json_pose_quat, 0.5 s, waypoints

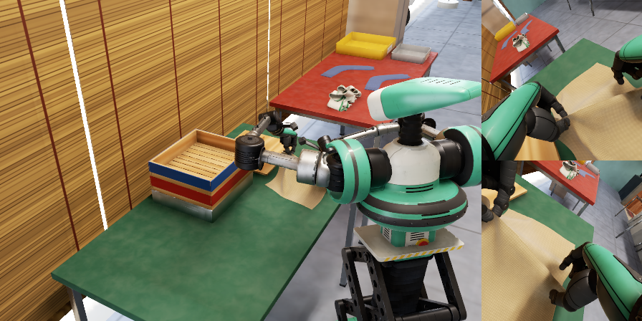R 450 105 60, 9 10 -99, 75 -66 1, 25, tips 15 19 124, 15 75 126, 6 44 74, -10 41 66, -22 39 59. L 560 206 107, -11 -9 -99, -64 77 0, 0, tips 16 -40 123, 17 -53 124, 6 -45 63, -10 -43 56, -22 -42 51. Base. Camera -1071 758 1095, 84 -18 -51, -21 -98 -1
{"right": {"position": [0.450, 0.105, 0.060], "rotation": [0.025, -0.909, -0.412, -0.062], "gripper": 0.025, "thumb": [0.015, 0.019, 0.124], "index": [0.015, 0.075, 0.126], "middle": [0.006, 0.044, 0.074], "ring": [-0.010, 0.041, 0.066], "little": [-0.022, 0.039, 0.059]}, "left": {"position": [0.560, 0.206, 0.107], "rotation": [0.065, 0.340, -0.938, 0.025], "gripper": 0.000, "thumb": [0.016, -0.040, 0.123], "index": [0.017, -0.053, 0.124], "middle": [0.006, -0.045, 0.063], "ring": [-0.010, -0.043, 0.056], "little": [-0.022, -0.042, 0.051]}, "base": [0.000, 0.000, 0.000]}

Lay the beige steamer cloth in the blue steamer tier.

{"right": {"position": [0.452, 0.106, 0.032], "rotation": [0.025, -0.909, -0.412, -0.063], "gripper": 0.023, "thumb": [0.015, 0.020, 0.124], "index": [0.015, 0.074, 0.125], "ring": [-0.010, 0.041, 0.065]}, "left": {"thumb": [0.017, -0.057, 0.116], "index": [0.020, -0.036, 0.116], "middle": [0.006, -0.044, 0.063], "ring": [-0.010, -0.044, 0.055], "little": [-0.021, -0.042, 0.051]}, "base": [0.000, 0.000, -0.001]}
